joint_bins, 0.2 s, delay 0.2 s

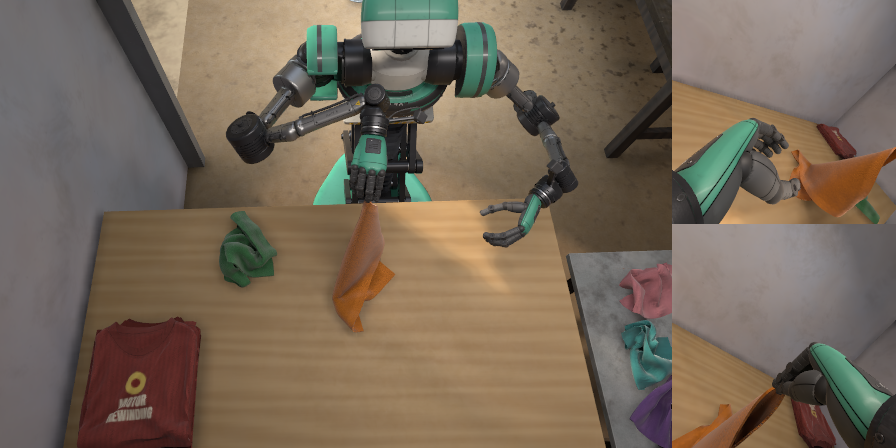R joints 97 39 -62 135 35 -113 76, 461 -90 1175, 53 -8 -84, 84 -11 54, 0, tips 14 45 125, 23 48 125, 5 51 128, -13 47 121, -28 49 109. L joints 14 49 9 114 100 -58 38, 492 205 1064, -2 -94 -35, -100 2 0, 47, tips 15 -16 125, 21 -78 126, 4 -78 125, -13 -79 122, -27 -80 110. Torso joints 239. Base. Camera 967 -191 2176, -40 1 -92, 2 100 0

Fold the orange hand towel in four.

129 124 126 124 126 129 128 0 128 128 128 128 128 128 128 128 128 128 128 128 128 128 128 128 128 128 129 128 128 129 124 128 128 128 128 128 128 128 128 128 128 128 128 128 128 128 128 124 124 128
